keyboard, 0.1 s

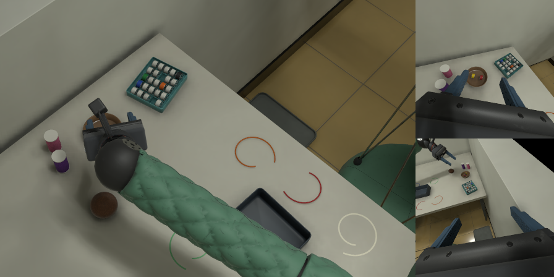R 186 826 1126, -62 64 -45, -64 -8 77, 110. L -141 988 597, -20 61 77, 97 0 25, 70. Camera 1135, 5 87 50, 100 -5 0

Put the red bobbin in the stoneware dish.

esc
